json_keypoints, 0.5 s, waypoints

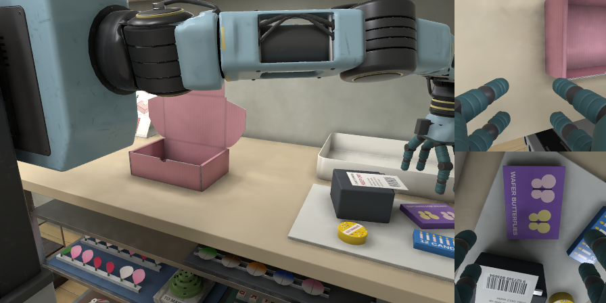R 457 -626 962, 0 1 -100, -88 -48 -1, 99, tips 19 -58 131, 19 58 131, -19 57 131, -19 -58 131. L 379 234 1025, 12 -34 -93, -6 -94 34, 39, tips 19 28 131, 19 -27 131, -19 -28 131, -19 28 131. Base. Camera -280 -494 1223, 85 40 -33, 43 -90 1
{"right": {"points": [457.2, -627.6, 1082.3, 509.7, -597.4, 962.8, 405.1, -654.3, 961.9], "thumb": [18.6, -57.6, 131.4], "index": [18.6, 57.7, 131.1], "middle": [-18.6, 57.4, 131.3], "ring": [-18.6, -58.2, 131.1]}, "left": {"points": [364.6, 274.9, 1136.5, 377.4, 206.0, 1034.7, 381.2, 261.8, 1014.8], "thumb": [19.0, 28.1, 131.4], "index": [18.6, -27.5, 130.7], "middle": [-18.6, -27.9, 130.8], "ring": [-18.6, 28.1, 131.1]}, "base": [0.0, 0.0, 0.000]}

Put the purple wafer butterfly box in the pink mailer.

{"right": {"points": [459.1, -636.8, 992.8, 512.4, -608.6, 873.0, 406.5, -664.0, 872.5], "thumb": [18.6, -57.8, 131.4], "index": [18.6, 58.0, 131.0], "middle": [-18.6, 57.7, 131.2], "ring": [-18.6, -58.5, 131.0]}, "left": {"points": [364.7, 276.0, 1136.8, 377.4, 207.0, 1035.0, 381.2, 262.7, 1015.0], "thumb": [18.9, 28.3, 131.4], "index": [18.6, -27.8, 130.7], "middle": [-18.6, -28.3, 130.9], "ring": [-18.6, 28.4, 131.1]}, "base": [0.0, -0.1, 0.000]}
